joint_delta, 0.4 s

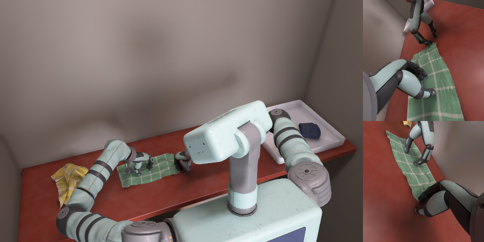R joints 90 43 -86 109 68 -73 94, 500 -12 14, -5 -2 -100, 91 42 -5, 15, tips 12 26 105, 18 53 106, 3 53 106. L joints 58 48 -41 91 104 -77 -7, 553 135 14, 0 0 -100, -34 94 0, 34, tips 13 -16 105, 18 -63 105, 3 -63 105. Torso joints 190. Base. Camera -274 274 947, 73 -27 -63, -35 -94 -1

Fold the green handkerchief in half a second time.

R550524524520572496453506t500495500i500505500m500505500 L529555522562498476645501t499500500i500500500m499500501 B500500500
